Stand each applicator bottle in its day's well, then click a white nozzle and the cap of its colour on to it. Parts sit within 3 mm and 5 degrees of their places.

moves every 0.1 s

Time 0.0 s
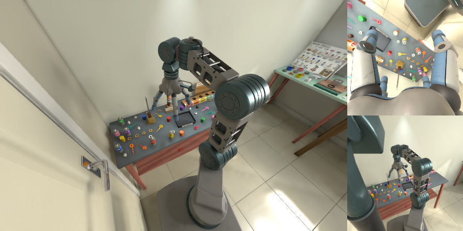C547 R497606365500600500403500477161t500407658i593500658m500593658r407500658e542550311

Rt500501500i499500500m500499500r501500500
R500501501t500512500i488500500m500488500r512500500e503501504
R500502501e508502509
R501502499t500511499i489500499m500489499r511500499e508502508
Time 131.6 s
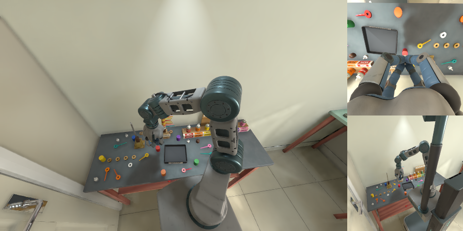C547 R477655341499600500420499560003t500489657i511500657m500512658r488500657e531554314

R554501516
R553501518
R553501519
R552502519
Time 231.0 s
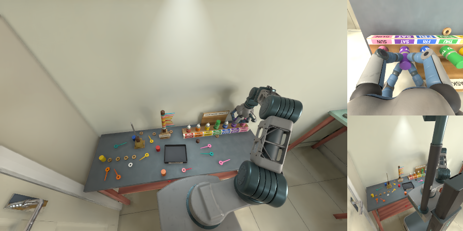C547 R616672397495599511420490559021t500480656i520500657m500520657r481500657e595579329

R500514500
R500508500
R500501500
R500495500
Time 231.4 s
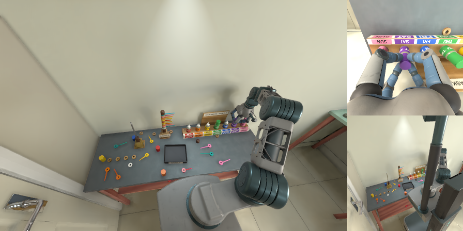C547 R616672397495599510420490559021t500480656i520500657m500520657r481500657e595580328

R500491500
R500490500
R499494500
hold
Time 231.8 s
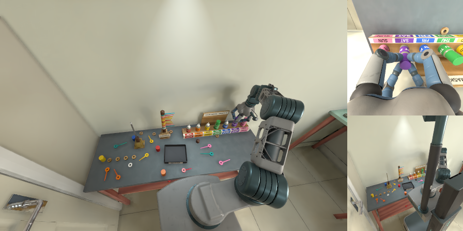C547 R616669397495599510420490559021t500480656i520500657m500520657r481500657e595578328

hold
hold
hold
R500504500
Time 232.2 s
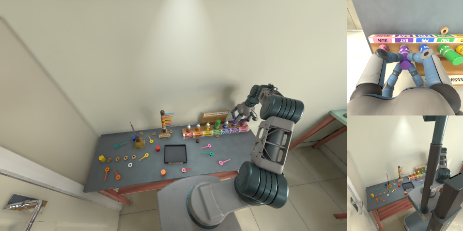C547 R615669397495599510420490559021t500480656i520500657m500520657r481500657e594578328

R500508500t500528482i459500468m500458467r541500467
R500508500t500510495i484500492m500484492r516500492
R501505500t500499500i501500500m500501500r499500500
Rt500497500i503500500m500503500r497500500
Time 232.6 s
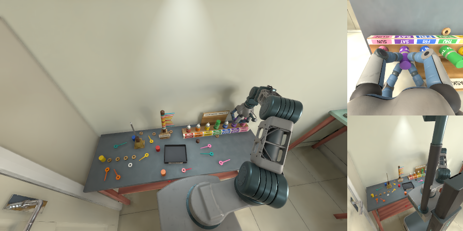C547 R616672397495599510420490559025t500478656i522500657m500522657r478500657e595580328

R500501500t500496500i504500500m500504500r496500500
hold
Rt500498500
Ri502500500m500503500r497500500
Rt500499501i502500500r497500500
Rt500498501i502500500r497500500
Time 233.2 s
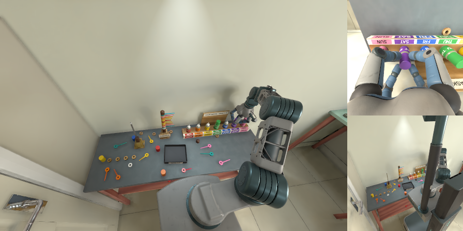C547 R616672397495599510420490559034t500474657i527500657m500527657r473500657e595580328

Rt500498501i502500500m500502500
R500499500t500497500i503500500m500502500r498500500
R500496500t500497500m500502500
R500492500
R499486500r499500500
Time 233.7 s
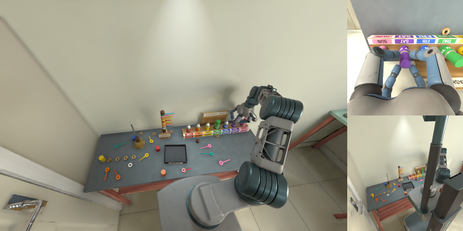C547 R616671397495599510420490559040t500470657i529500657m500529657r471500657e595579328

R497482499
R491484496
R483488493
R473490488
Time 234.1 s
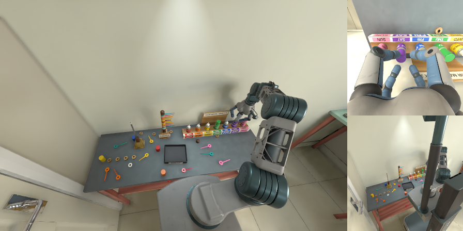C547 R612664395495599510420490559040t500470657i530500657m500529657r470500657e592574325

R465490485
R457490483
R452492482499501500500e478484480
R449494481e478487481
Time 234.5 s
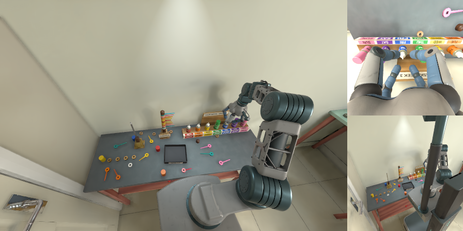C547 R594660388495599510420490560040t500470657i530500657m500529657r470500657e584566317

R449496481498501500500
R448498482498501500500
R448500483498502500500
R448501483
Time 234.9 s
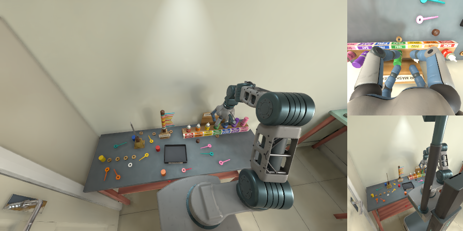C547 R572659380496600508422492562040t500470657i530500657m500529657r470500657e574561310

R448501483499502500500
R448501483498502500500
R448501483
R448502483498501500500e482499496
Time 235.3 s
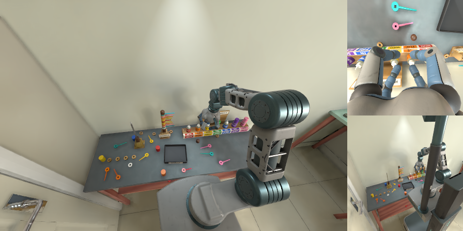C547 R550659372497600507423493564040t500470657i530500657m500529657r470500657e566557308

R448503483498502499500
R448503483498502499500
R447503484498502500500
R448503484498502500500
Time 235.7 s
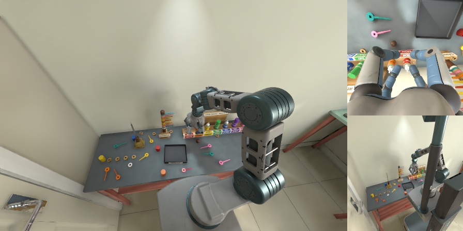C547 R527660365499600504425496566040t500470657i530500657m500529657r470500657e557557308

R448504484
R447504485499501500500
R447504485498502500500e474508507
R448505485
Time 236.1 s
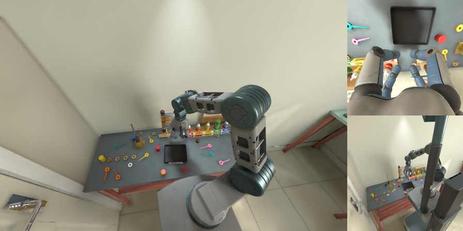C547 R505662358500600502427498568040t500470657i530500657m500529657r470500657e547559311

R449507485499501500500
R448510487499501500500
R449513488499501500500
R457520489
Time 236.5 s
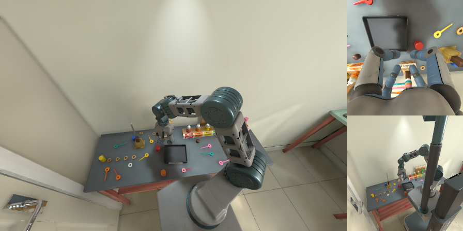C547 R483667352501600501428500570040t500470657i530500657m500529657r470500657e533564316

R466526491
R479528495500501501500
R490526498e487515505
R497519499
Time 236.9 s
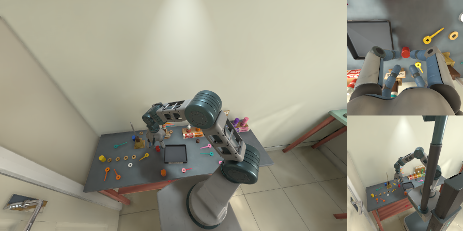C547 R473678349501600500429500570040t500470657i530500657m500529657r470500657e523570319

R499511500
R500505500
hold
hold
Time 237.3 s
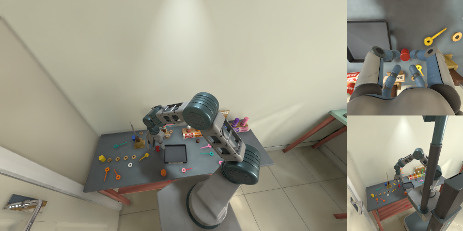C547 R472681349500600500429500570040t500470657i530500657m500529657r470500657e522572320

hold
R500509500
R500519500
R500522499
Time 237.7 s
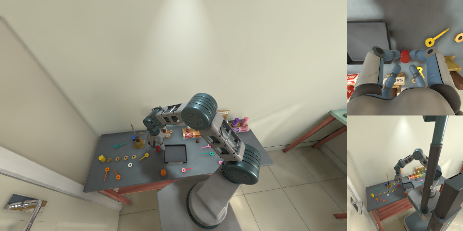C547 R472685349500600500429500570040t500470657i530500657m500529657r470500657e520574321

R500518500t500504500i496500500m500495500r505500500
R501512500
R501507500i496500500m500495500r505500500
Rt500504500i496500500m500495500r505500500
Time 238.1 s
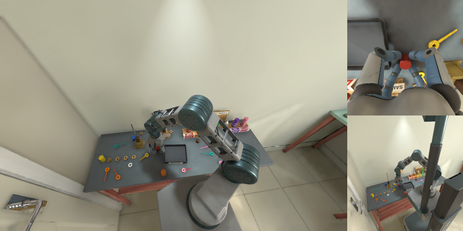C547 R472691349500600500429500570032t500474657i526500657m500525657r475500657e518576322

Ri496500500m500495500r505500500
Rt500504500i496500500m500495500r505500500
Rt500504500i496500500m500495500r505500500
Rt500506498i490500496m500489495r511500495
Rt500520488i468500480m500467479r533500479
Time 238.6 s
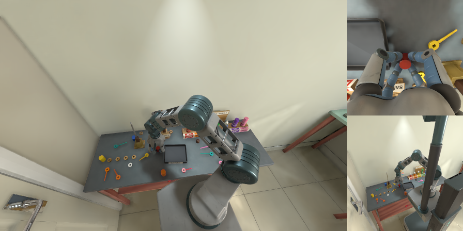C547 R472691349500600500429500570024t500478658i523500658m500521658r479500658e518576322

R500500500t500533477i453500460m500452458r548500458
R500496500t500535474i450500454m500450452r550500452
R500491500m500450452
R501482501499499500500
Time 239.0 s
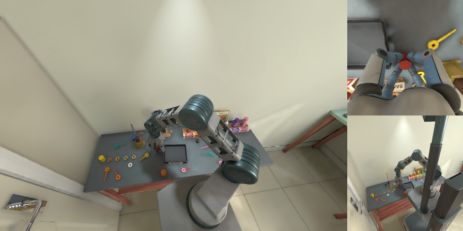C547 R472689349500600500429500570020t500480655i521500656m500519657r481500657e519575322

R505475501t500533476
R515470503500498500500
R526470505500497500500
R537474508500497500500e532484489
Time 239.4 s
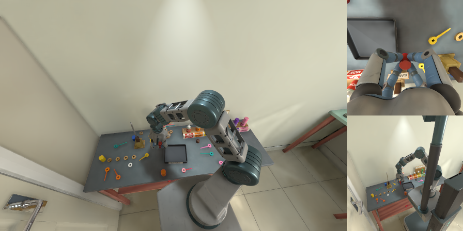C547 R478677351499600500427500568020t500480655i521500656m500519657r481500657e527568319

R547481510500497499500e534487488
R553484509500496499500
R553486509500496499500
R550486515500496500500
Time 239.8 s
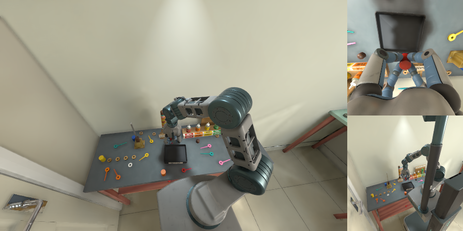C547 R500670355500600500423500564020t500480655i521500656m500519657r481500657e542562314

R546486523499497500500
R540486533499498499500
R533487540500498499500
R527488542
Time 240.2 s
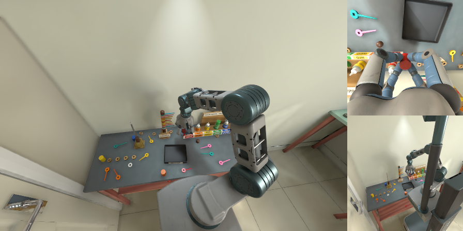C547 R517664368500600500421500561020t500480655i521500656m500519657r481500657e550561316

R523488541
R519490535
R514494527e504508512
R508499515
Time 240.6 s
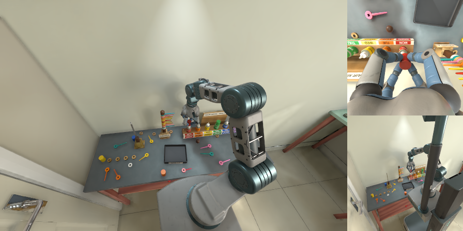C547 R526660382500600499420500560020t500480655i521500656m500519657r481500657e553564323

R503503506
R500503502
hold
hold
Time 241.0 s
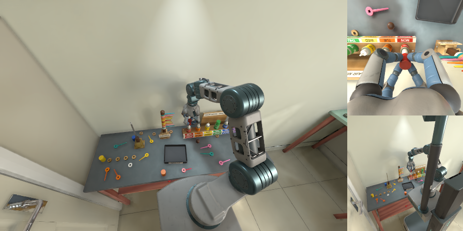C547 R526661384500600500420500560020t500480655i521500656m500519657r481500657e553565325

R500500500
hold
R500500500500499500500
hold
R500500500500500500500
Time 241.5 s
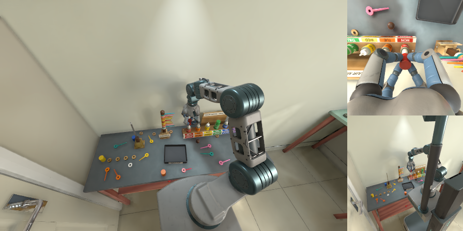C547 R526661384500600500420500560020t500480655i521500656m500519657r481500657e553565325

R500501500
R500507500
R500513500
R500517501t500533477m500450451
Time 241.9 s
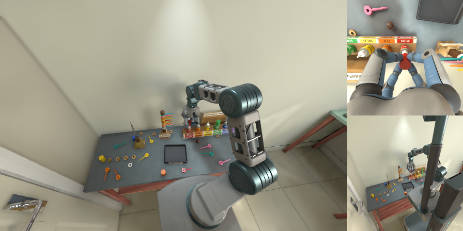C547 R526664384500600500420500560020t500480655i521500656m500519657r481500657e552566326

R500516501
R501514500
R500511499
R500509500
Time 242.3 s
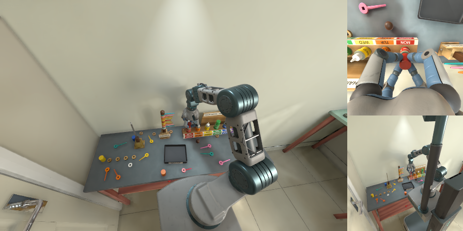C547 R526670384500600500420500560020t500480655i521500656m500519657r481500657e551568328

R500508500
R500509500
R500510500
R500512500
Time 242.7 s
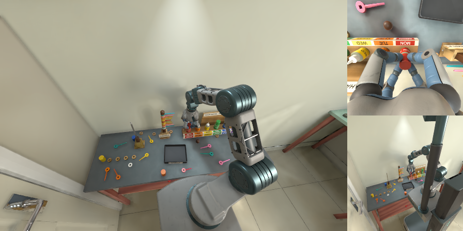C547 R526673385500600501420500560020t500480655i521500656m500519657r481500657e551569329

R500515500
R501515499t500534475m500451453
hold
R500508499
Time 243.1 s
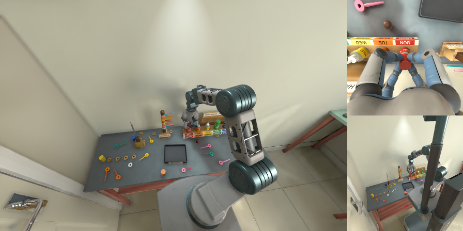C547 R526673385500600501420499560020t500480655i520500656m500519657r481500657e551569330

R501501499
R501496499
R500491499
R500490499
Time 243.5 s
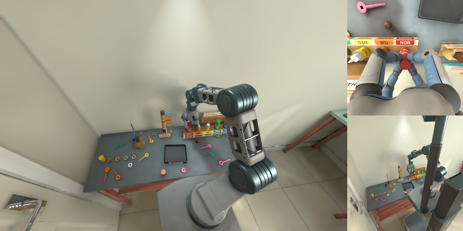C547 R526670385500600500420500560020t500480655i521500656m500519657r481500657e551568328

R500494500
hold
hold
hold
R500504499
